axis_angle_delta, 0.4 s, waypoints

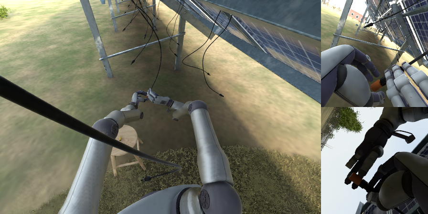R 736 -234 833, 94 26 21, -33 87 37, 10, tips 17 41 136, 24 68 138, 5 68 138, -13 63 134. L 740 -202 800, 24 -88 -40, -97 -19 -17, 32, tips 16 -28 136, 25 -77 138, 6 -77 138, -11 -30 87. Camera 44 -30 1444, 63 -26 -73, -38 -93 0

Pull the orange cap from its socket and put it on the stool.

right position: 0.0 0.0 0.0; gripper: 0.0; thumb: 0.3 2.9 -1.3; index: -0.2 -1.9 -0.7; middle: 0.0 -1.1 -0.5; ring: 0.0 0.0 -0.1
left position: 0.5 -0.2 -0.2; gripper: 1.8; thumb: 0.0 -0.7 0.0; index: 0.0 0.8 0.0; middle: 0.0 0.9 0.0; ring: 0.0 0.0 0.1
